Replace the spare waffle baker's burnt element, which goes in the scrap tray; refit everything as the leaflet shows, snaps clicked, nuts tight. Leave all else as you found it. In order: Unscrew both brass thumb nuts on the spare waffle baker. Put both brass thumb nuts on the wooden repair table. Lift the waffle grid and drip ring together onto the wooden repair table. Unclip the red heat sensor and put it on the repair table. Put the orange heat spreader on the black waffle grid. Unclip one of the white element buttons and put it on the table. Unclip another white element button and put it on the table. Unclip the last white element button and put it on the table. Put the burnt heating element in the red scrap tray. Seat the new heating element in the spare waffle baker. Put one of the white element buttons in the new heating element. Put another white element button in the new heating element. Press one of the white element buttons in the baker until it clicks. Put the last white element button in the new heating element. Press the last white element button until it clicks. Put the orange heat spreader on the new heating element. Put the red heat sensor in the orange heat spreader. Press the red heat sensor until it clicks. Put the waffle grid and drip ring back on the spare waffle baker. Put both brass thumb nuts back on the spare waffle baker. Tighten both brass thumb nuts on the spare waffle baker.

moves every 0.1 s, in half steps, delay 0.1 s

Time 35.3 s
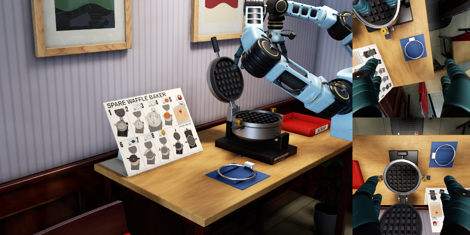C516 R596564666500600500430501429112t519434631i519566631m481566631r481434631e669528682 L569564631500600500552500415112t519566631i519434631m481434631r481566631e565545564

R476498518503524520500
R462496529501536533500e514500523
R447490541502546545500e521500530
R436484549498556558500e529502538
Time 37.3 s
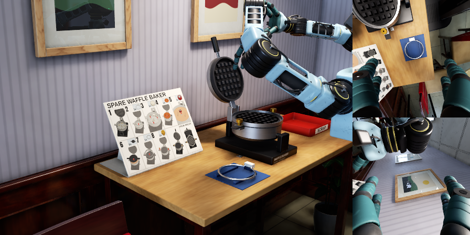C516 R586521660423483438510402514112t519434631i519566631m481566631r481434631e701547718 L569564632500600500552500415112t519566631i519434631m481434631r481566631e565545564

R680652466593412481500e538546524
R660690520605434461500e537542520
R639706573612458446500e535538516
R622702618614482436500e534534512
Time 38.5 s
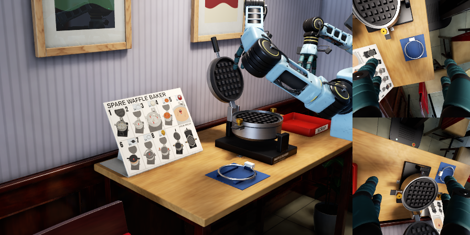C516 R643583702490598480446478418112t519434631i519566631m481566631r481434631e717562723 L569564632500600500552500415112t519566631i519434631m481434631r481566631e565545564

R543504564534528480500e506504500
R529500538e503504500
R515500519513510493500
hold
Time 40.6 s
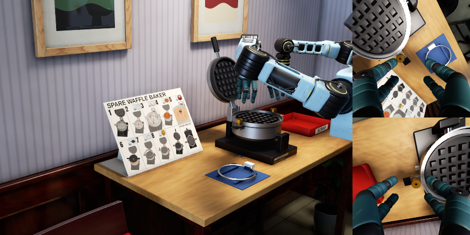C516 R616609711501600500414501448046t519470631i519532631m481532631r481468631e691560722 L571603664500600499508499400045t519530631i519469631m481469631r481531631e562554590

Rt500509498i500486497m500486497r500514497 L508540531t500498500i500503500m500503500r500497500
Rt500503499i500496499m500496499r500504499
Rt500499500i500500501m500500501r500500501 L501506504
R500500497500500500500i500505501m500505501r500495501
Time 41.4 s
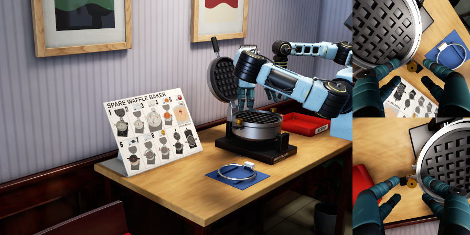C516 R615610710500600500414500449040t519472631i519528631m481528631r481472631e691561722 L572610669500600500500500400039t519528631i519473631m481473631r481527631e563557593

R503496497
R503496497
L503498497
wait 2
R501522499t500501500i500498500m500498500r500502500 L499520496t500498499i500503499m500503499r500497499
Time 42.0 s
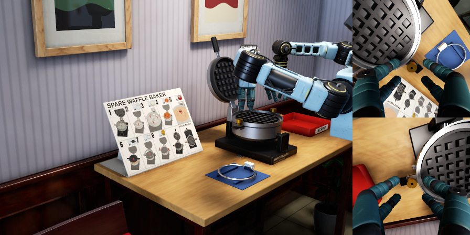C516 R615610710500600500414500449040t519472631i519528631m481528631r481472631e691560722 L572610669500600500500500400039t519528631i519473631m481473631r481527631e562557593

R500544497t500505499i500492499m500492499r500508499 L497542494t500494499i500510498m500510498r500490498
R500564497t500502500i500497500m500497500r500503500 L497560494t500497499i500504499m500504499r500496499
R500566497t500507499i500490498m500490498r500510498 L499564496501502501500t500493499i500510498m500510498r500490498
R501560499t500502500i500497500m500497500r500503500 L499556496t500501501i500497501m500497501r500503501
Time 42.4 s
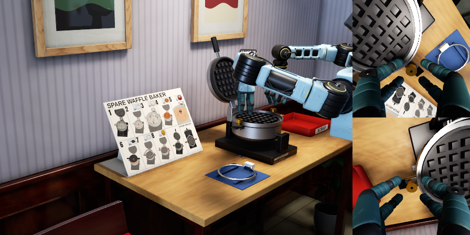C516 R615617710500600500414500449032t519476631i519523630m481523630r481477630e691563722 L572617669500600500500500400028t519523630i519479630m481479630r481521630e561560593

R501548499t500500501i500501501m500501501r500499501 L501546496
R503530497i500504501m500504501r500496501 L503530497
R503516497
Rt500499500
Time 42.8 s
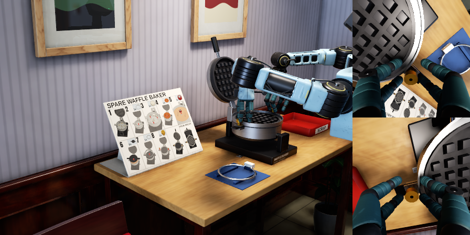C516 R615623710500600500414500449032t519476631i519524631m481524631r481476631e691566723 L572623668500600500499500400032t519524631i519476631m481476631r481524631e561562593

hold
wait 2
Rt500506500i500495500m500495500r500505500 L500498497t500495500i500505500m500505500r500495500
R500500500500502500500t500505500 L499498499
Rt500505500 Lt500494500i500505500m500505500r500495500
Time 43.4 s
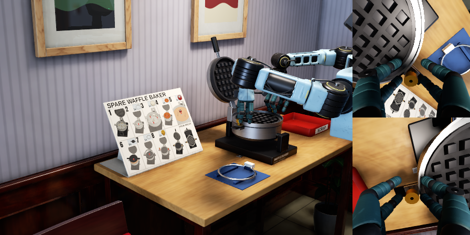C516 R615624710500600500414500449029t519478631i519523631m481523631r481477631e691566723 L572623668500600500499500400029t519522631i519477631m481477631r481523631e561562593

R500500500500500500500t500506500i500495500m500498500r500505500 Lt500494500i500505500m500501500r500495500
Ri500495500m500501500r500505500 Lt500495500i500505500m500499500r500499500
R501498499500500500500t500506500i500495500r500502500 Lt500494500i500505500r500500499
Rt500506500i500495500r500499500 Lt500494500i500505500
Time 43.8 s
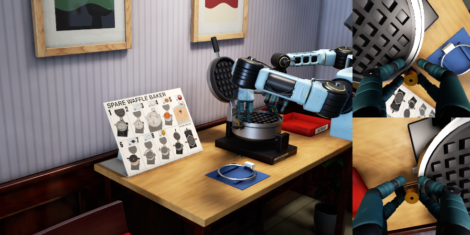C516 R615624710500600500414500449017t519484631i519517631m481522631r481481631e691566723 L572623668500600500499500400016t519516631i519483631m481478631r481520632e561562593

Rt500506500i500495500 Lt500494500i500505500m500501500
Rt500506500i500495500 Lt500494500i500505500
Rt500506500i500495500 Lt500494500i500505500r500501500
Rt500505500i500495500 Lt500495500i500505500
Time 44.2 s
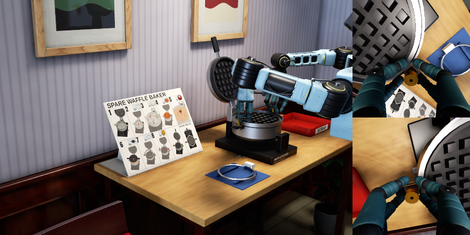C516 R615624710500600500414500450004t519491631i519512631m481522631r481480631e691566723 L571623669500600500499500400004t519509631i519488631m481478631r481521631e561562593

R503500497501496501500i500495500 L501500499500496500500i500505500
R504500499501480501500i500495500 L501500501500480500500i500505500
R507500501501460501500t500502499i500498499m500498499r500502499 L501500504500460500500t500495498i500506498m500507498r500495499
R510498507500426500500t500511495i500486493m500484495r500516495 L499498510500428500500t500491496i500511495m500513496r500489497e508488514
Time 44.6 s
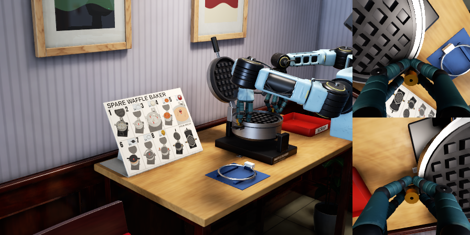C516 R615624710500600500416500446000t519494632i519508632m481522631r481480631e691566723 L571623669500600500504500400000t519506632i519492632m481478631r481522631e561562593

R513498513500398500500t500506497i500494497m500492498r500508498 L497498514500398500500t500495498i500505497m500507498r500495499
R513498516500378500500t500504498i500496498m500495499r500506498e508504503 L493498516500378500500
R511498517501368499500i500496498r500505499 L490498515501366501500
R507498518503364500500t500503499i500496498 L486498514501364501500t500497498i500505498
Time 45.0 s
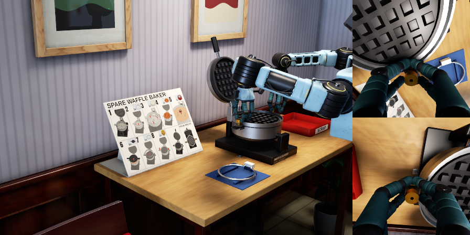C516 R617624712500600500454499411000t519496631i519508631m481521631r481481631e693567724 L571623671500600500552500415000t519504631i519492631m481481631r481520630e562560596

R504500521503364500500 L483498511501362501500
R500500520501362501500 L482498507501362501500i500504498
R497500520500362500500t500503498r500505498 L482498504501362501500e507488507
R493498518500362500500t500502498i500496498 L480498500501362501500e507486504
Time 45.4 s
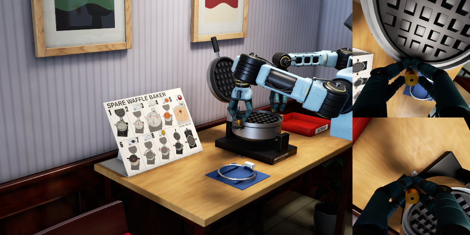C516 R617624715500600500524500403000t519496631i519508631m481521631r481482631e693569724 L568623673500600500596500471000t519504631i519492631m481481631r481520631e563559597

R490498518501362499500 L480498497501362501500e507484501
R487500515503362500500t500502499 L480498491500362500500e506484497
R484500513501364501500 L482498490501362499500t500498499
R483500508501364501500 L483498486501362501500
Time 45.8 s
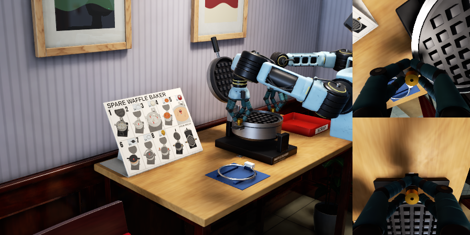C516 R615624718500600500583499444000t519495631i519508631m481521631r481482631e691570724 L565623672500600500590500543000t519504631i519492631m481482630r481521631e564556596

R482498504501362501500 L486500483501362501500i500504498
R480500500501362501500 L489498480500362500500
R482500496501362501500e477500494 L493500479500362500500
R482498490501362501500 L497498477500362500500
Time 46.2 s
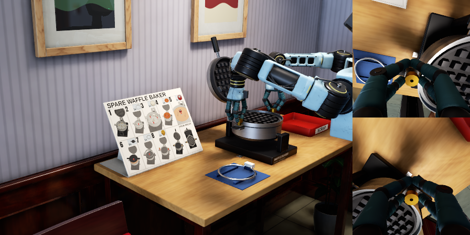C516 R612624719500600500599500512000t519495631i519508631m481520631r481480631e688571723 L562623670500600500539500592000t519505631i519492631m481482630r481521631e564554594

R483498486501362501500 L502498476500362500500e507476490
R486498483500362500500 L506498477500362500500e510474490
R489500480500362500500 L509498477500362500500e511472492
R493500479500362500500 L513498479500362500500e506482492
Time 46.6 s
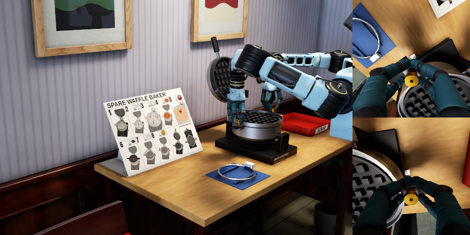C516 R609624717500600500566500575000t519495631i519508631m481519631r481480631e685571722 L562623667500600501468499595000t519505631i519492631m481481631r481521631e565550591

R497500477501362501500 L516498482500362500500e503490492
R500500477501362501500i500497498 L520500486500362500500t500498499i500503498
R506500477501362501500 L521500490500362500500e500500497
R510500479500362500500t500502499 L524500493499362499500e501498501
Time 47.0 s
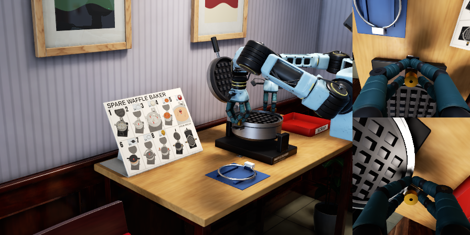C516 R607624714500600500499500600000t519495631i519508630m481519631r481480631e684572722 L564623664500600501413499549000t519505631i519492630m481480631r481520631e566548590

R513500482500362500500i500497499 L524500499499362499500
R514500483500362500500 L524500502499362499500e506494509
R516500485500362500500 L523500506500362500500e506496511
R518500487500362500500 L521500510500362500500
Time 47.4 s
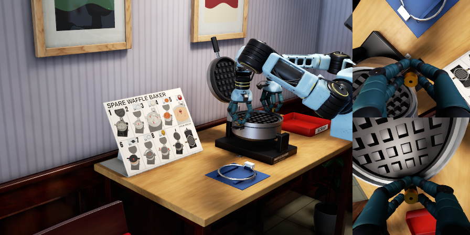C516 R609624711500600500433500574000t519495630i519509630m481519631r481480631e685573722 L568623664500600500402500478000t519504630i519491630m481480631r481520630e566547590

R518500490500366500500 L518500513500366500500
R518500493500384500500 L514500514500384500500
R516500496501408499500 L508500511500408500500
R510500499501442499500 L504500507500442500500
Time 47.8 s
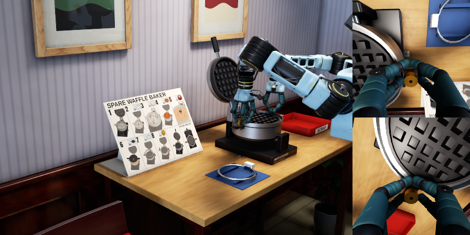C516 R612624709499600500401499515000t519495630i519509630m481520631r481481631e688574723 L571623665500600500438500422000t519504630i519491630m481480631r481520630e568545593

hold
hold
hold
Rt500502499
